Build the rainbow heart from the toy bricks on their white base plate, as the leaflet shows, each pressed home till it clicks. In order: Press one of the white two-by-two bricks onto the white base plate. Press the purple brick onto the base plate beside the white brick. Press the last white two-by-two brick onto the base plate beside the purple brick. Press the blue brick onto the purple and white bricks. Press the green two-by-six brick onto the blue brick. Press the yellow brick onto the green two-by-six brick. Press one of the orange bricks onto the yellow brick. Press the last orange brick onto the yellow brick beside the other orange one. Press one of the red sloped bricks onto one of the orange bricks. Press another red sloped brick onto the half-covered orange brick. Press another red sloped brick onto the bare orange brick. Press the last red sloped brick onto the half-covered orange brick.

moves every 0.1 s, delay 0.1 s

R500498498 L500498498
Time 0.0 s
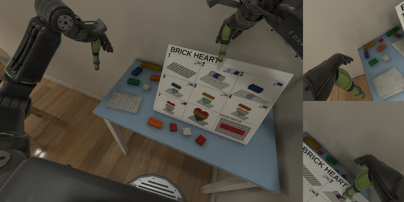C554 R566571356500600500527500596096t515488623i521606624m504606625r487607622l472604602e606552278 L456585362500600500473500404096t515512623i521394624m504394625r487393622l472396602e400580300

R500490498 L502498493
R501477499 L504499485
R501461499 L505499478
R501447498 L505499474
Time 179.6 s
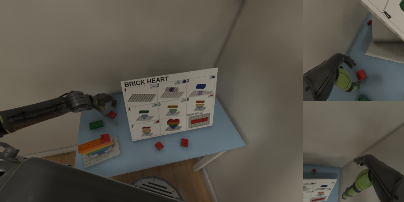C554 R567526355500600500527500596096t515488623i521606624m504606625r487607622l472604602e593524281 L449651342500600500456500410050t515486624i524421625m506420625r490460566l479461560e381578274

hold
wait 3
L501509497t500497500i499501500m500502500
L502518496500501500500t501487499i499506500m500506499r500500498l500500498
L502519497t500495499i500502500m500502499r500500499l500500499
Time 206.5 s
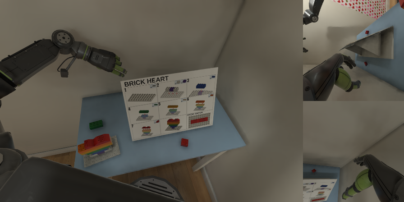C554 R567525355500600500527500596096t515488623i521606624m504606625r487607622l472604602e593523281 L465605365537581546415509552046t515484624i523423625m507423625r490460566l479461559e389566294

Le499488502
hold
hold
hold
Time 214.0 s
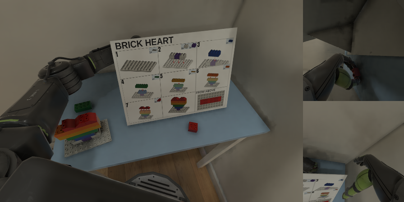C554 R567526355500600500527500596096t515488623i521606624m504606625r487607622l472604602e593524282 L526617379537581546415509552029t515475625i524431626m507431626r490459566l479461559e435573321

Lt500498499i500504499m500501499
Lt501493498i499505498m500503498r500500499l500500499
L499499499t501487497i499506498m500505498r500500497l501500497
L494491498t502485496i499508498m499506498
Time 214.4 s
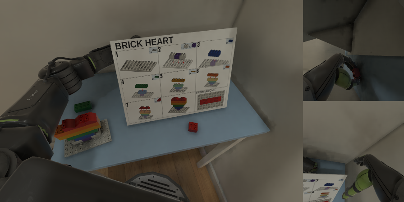C554 R567526355500600500527500596096t515488623i521606624m504606625r487607622l472604602e593524281 L526617379537581546415509552028t515475624i523433626m507432625r490459565l479461558e434573321

L487482496t501488498i500506499m499505499r500500497
L475481493501500500500t501490498m500504499r500500497l501500498e474489496
L466487491t501491498m500504499l500500498e468492492
L461493490t501490498r499500497l500500498e466496488
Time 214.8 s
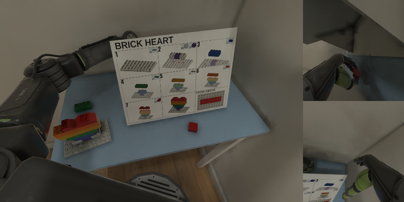C554 R566526355500600500527500596096t515488623i521606624m504606625r487607622l472604602e593524281 L515611376536580547415508552027t515475624i524433626m506432625r491460561l479461555e423569319

L460495490t501488497i499507498m500505498r499500497l500500498
L460497490t501487497l500499498
L461497490t501488497r500499498l500499498
L461497490t502487497r500499498l500499498
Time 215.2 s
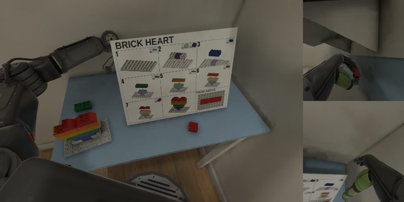C554 R566526355500600500527500596096t515488623i521606624m504606625r487607622l472604602e593523281 L498610373537580547415508552027t514475624i524433626m507432625r490460558l478460553e409568312

L461497490t502488498
L461497490t502490498i499505499m499504499r500499499l500499499e475494482
L462498490l500499499e477493482
L461498489500501500500r500498499e478494481
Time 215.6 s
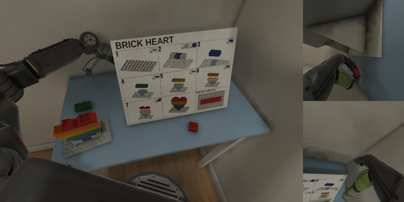C554 R567526355500600500527500596096t515488623i521606624m504606625r487607622l472604602e593524282 L480609369537580547415509552027t515475625i524433626m506432625r490458556l478459551e397566303

L461498488t501490498
L462498487500502501500
L462498487500503501500
L462498487500503500500
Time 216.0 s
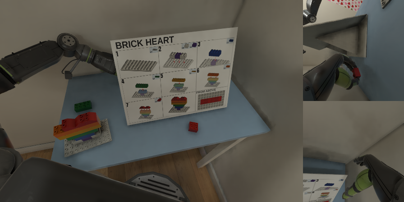C554 R567525356500600500527500596096t515488623i521606624m504606625r487607622l472604602e593523282 L463608364538580546417508554027t515475625i524433626m506432625r490457556l478458551e388564294

L462499486500503500500
L463499485499503500500
L462500485499503500500
L463502486500503500500
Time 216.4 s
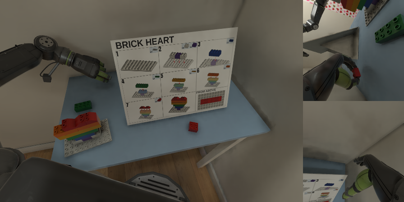C554 R567525356500600500527500596096t515488623i521606624m504606625r487607622l472604602e593523282 L446609358540580544419509558027t515475625i524433626m506432625r490457556l478458551e382560285

L466506487
L474512490500501501500
L485514493
R501499499 L494509496
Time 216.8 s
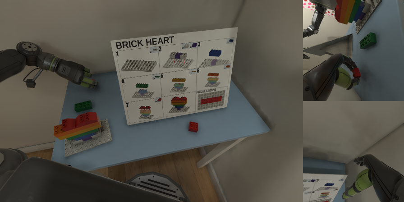C553 R567525356500600500527500596096t515488623i521606624m504606625r487607622l472604602e593524282 L434613354541580543420508560027t515475625i524433626m506432625r490457556l478458551e379559281

L498503498
hold
hold
Lt500490497m501503499
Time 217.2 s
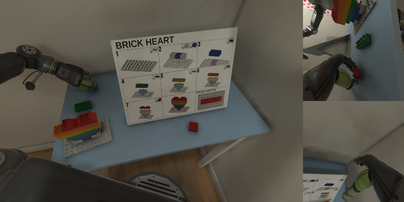C554 R567525356500600500527500596096t515488623i521606624m504606625r487607622l472604602e593523282 L433614354541581543420508560027t515475625i524433626m506432625r490457556l478458551e379559280

hold
L502498499
hold
hold
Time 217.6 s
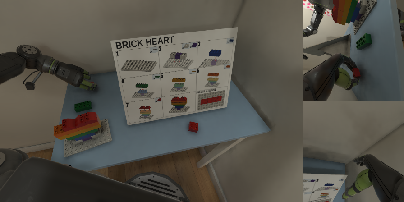C554 R567525356500600500527500596096t515488623i521606624m504606625r487607622l472604602e593523282 L434614354541581543420508560027t514474624i524433626m507431625r490457556l478458551e379559280

hold
L501502499
L501504499
L501504499
L501503499
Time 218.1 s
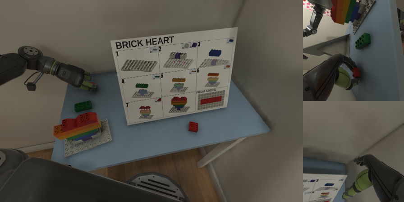C554 R567525356500600500527500596096t515488623i521606624m504606625r487607622l472604602e593523282 L434616354541581543420508560027t514474624i524433626m507431625r490457556l478458551e380559281

L501503499
hold
L500500499
hold
hold
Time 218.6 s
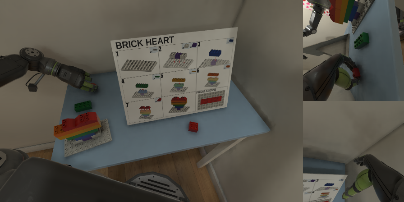C553 R567525356500600500527500596096t515488623i521606624m504606625r487607622l472604602e593523282 L434617354541580543420509560027t514474624i524433626m507431625r490457556l478458551e380560281

L500499499t501495499i500503499m500502499
Lt500501500i501500500m500501500
Lt500502500i500498500m500498500
Lt500504500i500496500m500495500
Lt500510500i500487500m500489500r500501502l500501501
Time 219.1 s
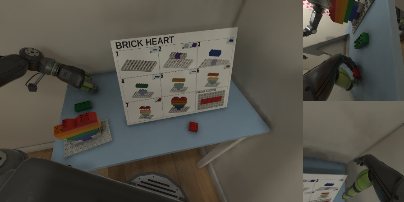C554 R567525356500600500527500596096t515488623i521606624m504606625r487607622l472604602e593523282 L434617354541581543420508560032t514477624i524431626m507429625r490457556l478458551e380560281

L501498499t501510500i500485499r500503503l501503503
L501495499t501506500i499487499r500502506l501502505
L501492499i500497499m499499500r500501504
L501494499i500502500l500500502
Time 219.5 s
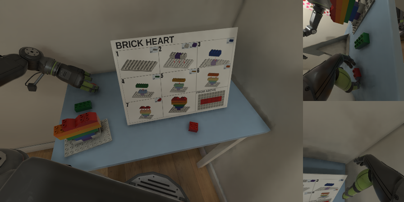C554 R567525356500600500527500596096t515488623i521606624m504606625r487607622l472604602e593523282 L434616354541581543420508560052t515486624i523417625m507420625r490459561l479461555e379559281

L501497499r500500502l500499503
Li500503501
Lr500500502
Lr500500502l500500501
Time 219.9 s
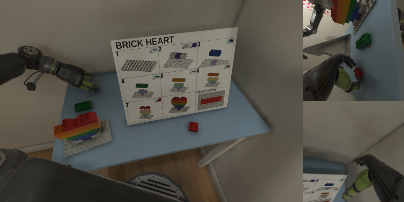C554 R567525356500600500527500596096t515488623i521606624m504606625r487607622l472604602e593523282 L434615354541581543420508560050t515486624i524420626m506421625r490459563l478460558e379559281

R501496498e499497501 L501495499r500500502e501495502
R501490498e499491501 L501490499r500500502l500501501e501489502
R501484499e499485501 L500484499e501484501
R501479499e499480501 L500479499e501481501
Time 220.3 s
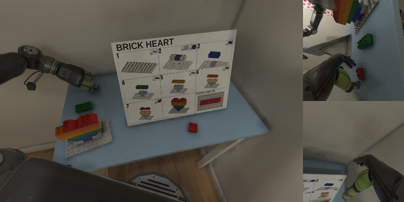C554 R567525356500600500527500596096t515488623i521606624m504606625r487607622l472604602e593524282 L434615354541581543420508560050t515486624i524421626m506421625r490460565l478461559e379559281

R500475498e498476500 L500474499l501500501e500478501
R501472498e496474500 L501471499e500478500
R501475498e497477500 L501474498e500480500
R500478498e498479500 L501478498e500481501
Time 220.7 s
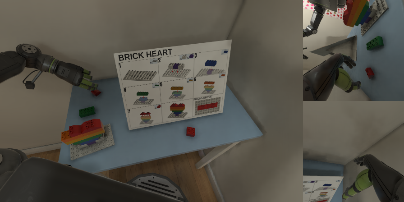C554 R567523356500600500527500596096t515488623i521606624m504606625r487607622l472604602e592522282 L434613354541581543420508560050t515486624i524421626m506421625r490460566l479461560e379558280

R501483499e500483501 L501482499e501482502
R501480499e499481501 L500480499e501481502
R501480499e500480501 L500479499e501481501
R501477498e499478500 L501477499e501479501
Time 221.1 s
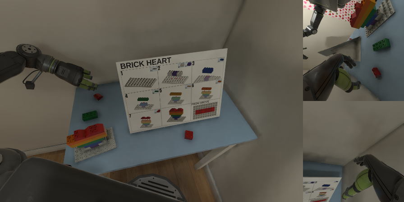C554 R567524356500600500527500596096t515488623i521606624m504606625r487607622l472604602e592522281 L434614354541581543420508560050t515486624i524421626m506421625r490460566l479461560e379558280

R501478498e499479500 L501478498e501480502
R501479498e499480501 L501478499e501481501
R501479498e499480501 L500479499e501480502
R501479498e499480501 L501479499e501480502
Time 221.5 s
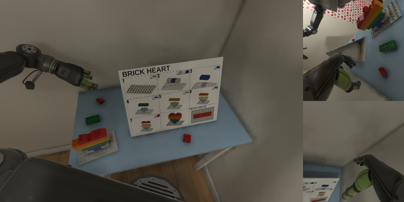C554 R567524356500600500527500596096t515488623i521606624m504606625r487607622l472604602e592523281 L434614354541581543420508560050t515486624i524421626m506421625r490460566l479461560e379558280

R501479498e499479500 L501478499e501480501
R501480498e499480500 L501479498e501481501
R501482498e500483501 L500482498e501483502
R501488498e502487502 L500487498e502485503
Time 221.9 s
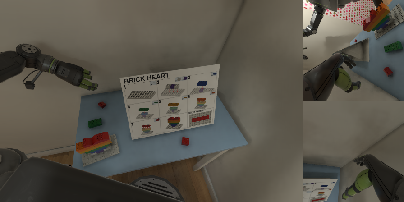C554 R567524355500600500527500596096t515488623i521606624m504606625r487607622l472604602e593523281 L434614354541581543420508560050t515486624i524421626m506421625r490460566l479461560e379558280

R501494498 L501493499e502493504
R501498499 Le501499502
hold
hold
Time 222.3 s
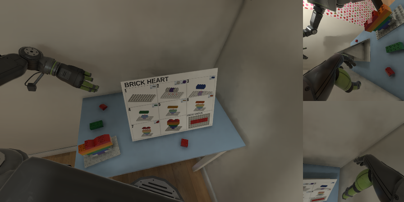C554 R567526355500600499527500596096t515488623i521606624m504606625r487607622l472604602e593524281 L434616354541581543420508560050t515486624i524421626m506421625r490460566l479461560e379559280

hold
L494510504
L487522510500499500500
L488526511498491501500
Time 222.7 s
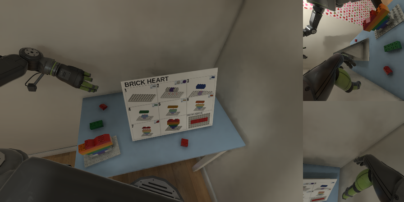C554 R567526355500600500527500596096t515488623i521606624m504606625r487607622l472604602e593524282 L431621356541581543420508559050t515486624i524421626m506421625r490460566l479461560e381561283

L491524509496482503500
L495518504495474504500
L499511501494469503500
L502507500493467502500
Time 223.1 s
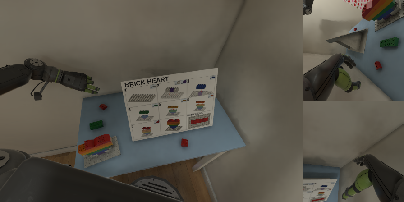C554 R567526355500600500527500596096t515488623i521606624m504606625r487607622l472604602e594524281 L427630359520586547404508526050t515486624i524421626m506421625r490460566l479461560e379560279

L503506500493468502500
L503506500493470501500
L503505500494472500500
L503504500495475499500
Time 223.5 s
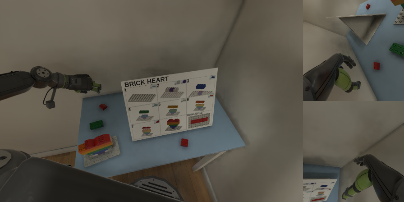C554 R567526355500600500527500596096t515488623i521606624m504606625r487607622l472604602e593524281 L427634360497591542402506480050t515486624i524421626m506421625r490460566l479461560e377557276

L503503500495478498500
L503503499495480498500
L503503499496481498500
L503502499496481498500
